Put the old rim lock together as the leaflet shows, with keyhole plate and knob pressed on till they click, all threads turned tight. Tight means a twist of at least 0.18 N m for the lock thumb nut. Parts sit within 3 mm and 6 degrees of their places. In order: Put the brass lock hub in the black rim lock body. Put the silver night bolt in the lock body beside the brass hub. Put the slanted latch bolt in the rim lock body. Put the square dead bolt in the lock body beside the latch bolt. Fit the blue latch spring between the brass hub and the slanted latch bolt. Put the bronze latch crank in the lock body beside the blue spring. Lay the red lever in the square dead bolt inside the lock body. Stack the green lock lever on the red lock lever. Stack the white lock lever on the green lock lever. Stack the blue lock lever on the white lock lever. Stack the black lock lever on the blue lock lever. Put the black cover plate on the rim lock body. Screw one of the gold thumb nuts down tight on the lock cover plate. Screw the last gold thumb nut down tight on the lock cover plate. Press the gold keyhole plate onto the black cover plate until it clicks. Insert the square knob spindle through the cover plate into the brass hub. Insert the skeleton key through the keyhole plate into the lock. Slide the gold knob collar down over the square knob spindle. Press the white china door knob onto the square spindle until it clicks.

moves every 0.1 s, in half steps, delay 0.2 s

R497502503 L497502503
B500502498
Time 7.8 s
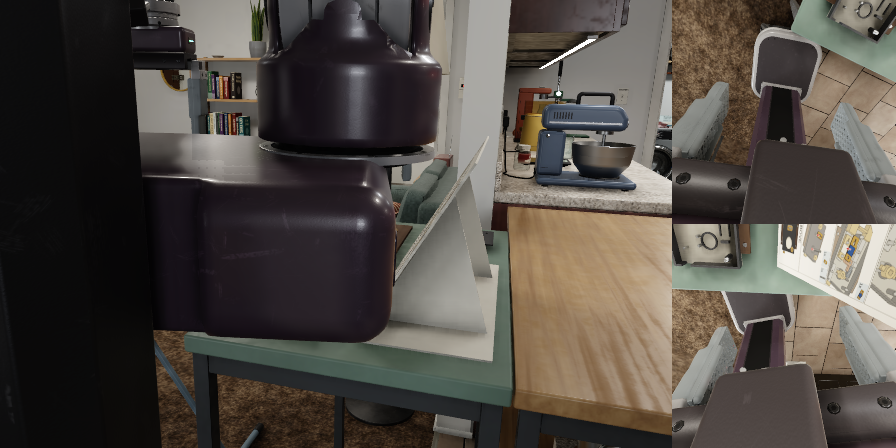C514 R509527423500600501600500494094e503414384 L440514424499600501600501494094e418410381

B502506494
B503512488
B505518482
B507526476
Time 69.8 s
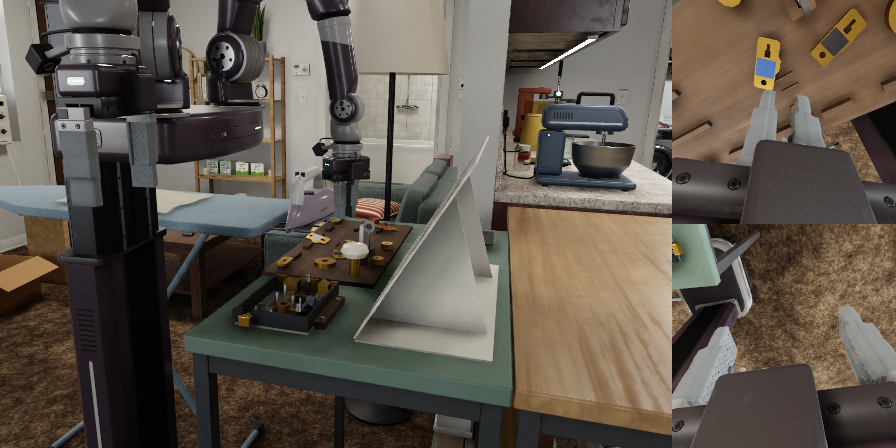C514 R441527388501600500479500402094e432415429 L507568537500600499417499444016e486445542

L545502634502462499500e511504584
L545502632504464499500e513510579
Re498500506 L542510620504468501500e515518571
L537520602504472501500
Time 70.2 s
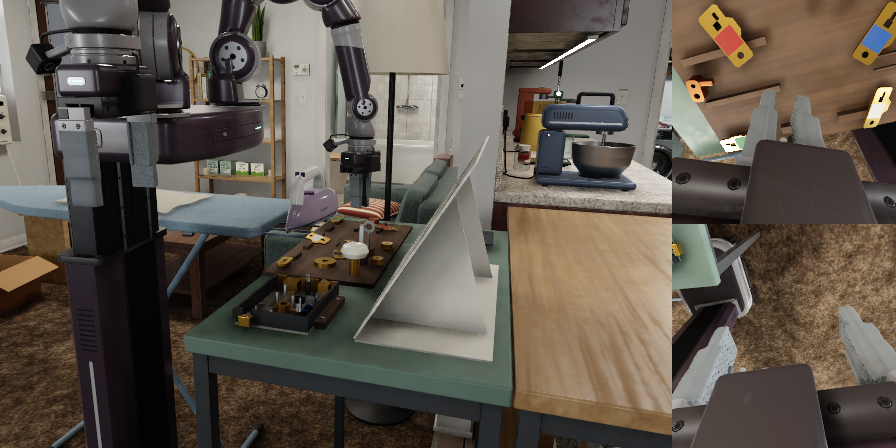C514 R441527388501600500479500402094e432415429 L516568565500600498435499424016e491446561

L528526577502478499500
L517526549502486499500
L507520525
L501510511
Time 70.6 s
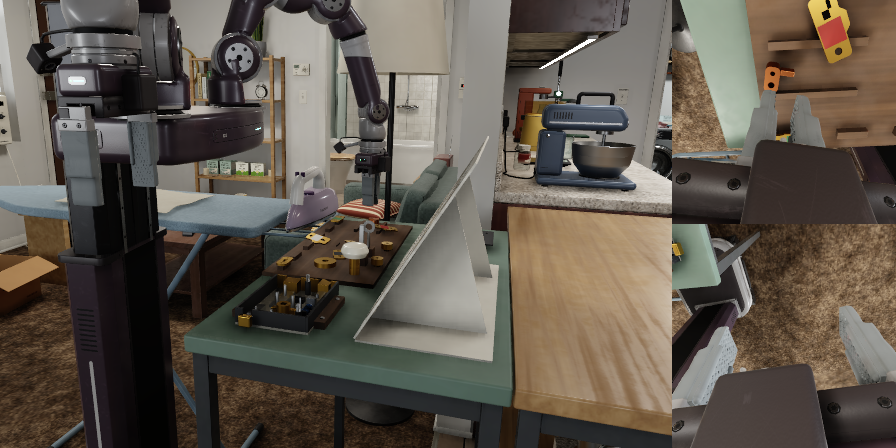C514 R441527389501600500479500402094e432415429 L523571584500600499450499413016e494452574

hold
hold
hold
L498506501500498500513
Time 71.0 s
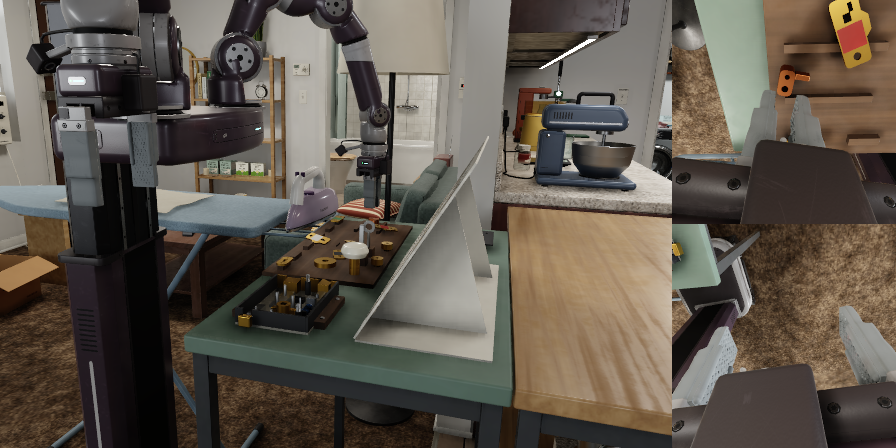C514 R441527389501600500479500402094e432415429 L524573586500600500451500413016e495454576

L498512501
L498522501
L498532501
L499536502
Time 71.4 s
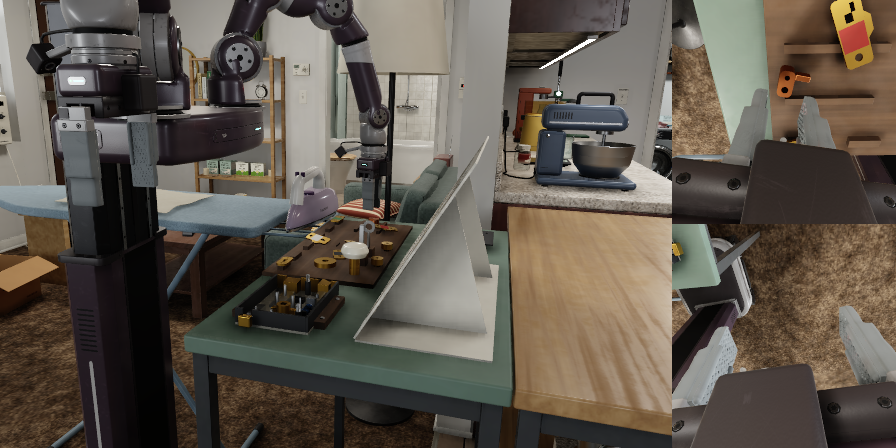C514 R441527389501600500479500402094e432415429 L524574586500600500452500412029e496455576

L498534501
L500524500
L498514499
hold
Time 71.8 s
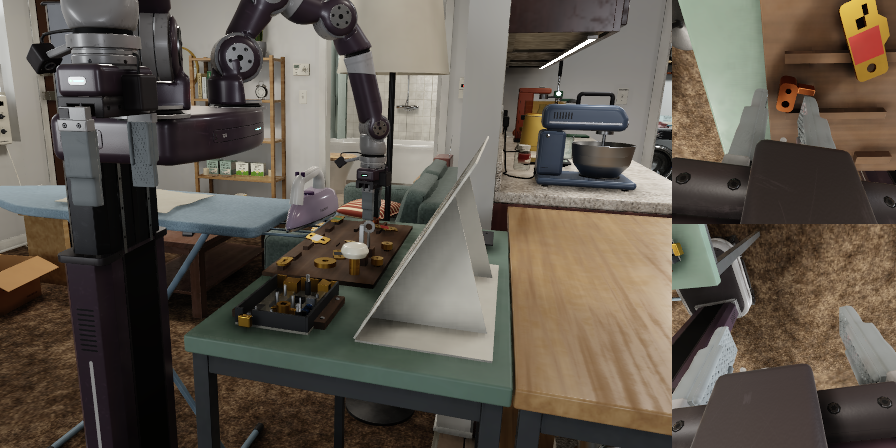C514 R441527389501600500479500402094e432415429 L524581586500600499452499412029e498460577

L498504501
hold
hold
L499504502500500500470
hold
